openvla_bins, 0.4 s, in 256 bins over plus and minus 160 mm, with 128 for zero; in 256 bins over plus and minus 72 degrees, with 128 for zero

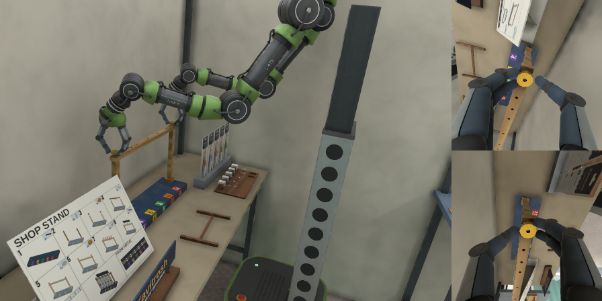R -246 -132 1563, -7 93 35, 99 9 -6, 24, tips 0 -21 145, 12 19 147, -12 21 147. L -384 -2 1180, -6 93 35, -99 -9 7, 25, tips 0 22 145, 12 -21 147, -12 -21 147. Base. Camera 794, 10 -93 -36

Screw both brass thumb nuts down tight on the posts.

129 128 128 128 130 129 8 128 134 126 128 123 127 128 123 126 128 128 129 128 130 129 34 128 126 127 128 131 127 128 131 127 128 128 128
